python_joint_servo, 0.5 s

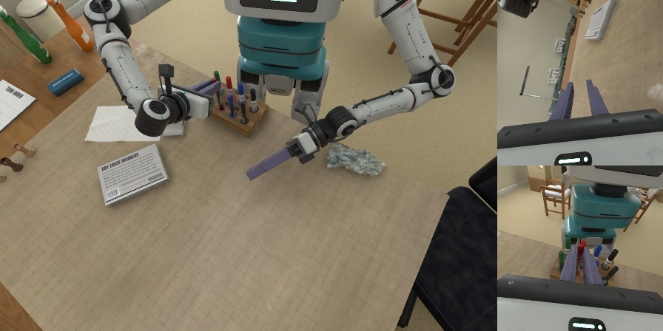R joints 93 31 -100 76 147 -115 64, 333 -144 1034, -85 17 -50, 19 98 0, 12. L joints 40 44 -57 111 48 -20 -54, 556 18 978, 61 -75 -24, -49 -12 -87, 29. Torso joints 367. Camera 815 112 1598, -41 -16 -90, -23 97 -7
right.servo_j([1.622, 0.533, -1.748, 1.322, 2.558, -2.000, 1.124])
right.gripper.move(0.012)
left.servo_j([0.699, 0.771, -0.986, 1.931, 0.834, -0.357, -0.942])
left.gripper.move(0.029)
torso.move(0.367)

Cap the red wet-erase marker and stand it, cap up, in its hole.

right.servo_j([1.610, 0.531, -1.750, 1.320, 2.544, -1.991, 1.114])
right.gripper.move(0.000)
